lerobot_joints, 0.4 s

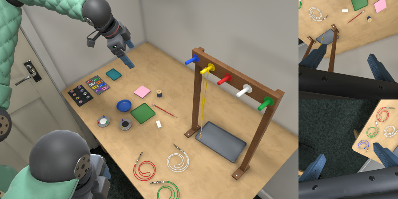R joints 121 29 -90 104 -60 98 -102, 641 10 507, 0 0 -100, 0 100 0, 110. L joints 8 121 9 117 107 -79 40, 596 538 499, 31 19 -93, -20 97 13, 95. Torso joints 635. Camera 838 -121 1024, -19 63 -75, 98 17 -11
{"right_j1.pos": 120.5, "right_j2.pos": 28.6, "right_j3.pos": -89.7, "right_j4.pos": 104.1, "right_j5.pos": -60.4, "right_j6.pos": 97.5, "right_j7.pos": -102.4, "right_grip.pos": 100, "left_j1.pos": 8.1, "left_j2.pos": 121.4, "left_j3.pos": 9.2, "left_j4.pos": 117.5, "left_j5.pos": 106.8, "left_j6.pos": -79.2, "left_j7.pos": 40.1, "left_grip.pos": 86, "t1.pos": 635.4}

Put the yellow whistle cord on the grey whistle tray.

{"right_j1.pos": 120.5, "right_j2.pos": 28.6, "right_j3.pos": -89.6, "right_j4.pos": 104.1, "right_j5.pos": -60.4, "right_j6.pos": 97.5, "right_j7.pos": -102.4, "right_grip.pos": 100, "left_j1.pos": -4.1, "left_j2.pos": 129.9, "left_j3.pos": 13.8, "left_j4.pos": 120.8, "left_j5.pos": 90.4, "left_j6.pos": -65.2, "left_j7.pos": 64.3, "left_grip.pos": 67, "t1.pos": 635.4}
